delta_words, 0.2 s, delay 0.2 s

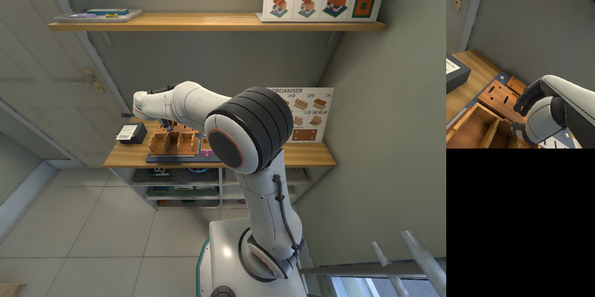R -268 526 592, 0 99 14, -1 -14 99, 24, tips 21 44 177, 34 89 178, 9 89 178, -14 57 94, -30 55 85. Base. Camera 655, 0 77 64, 100 0 0

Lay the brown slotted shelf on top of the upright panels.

R up 2 away 36 tipnear 3 open 49t500473500i500527500m500527500r500500500l500500500 B500500500
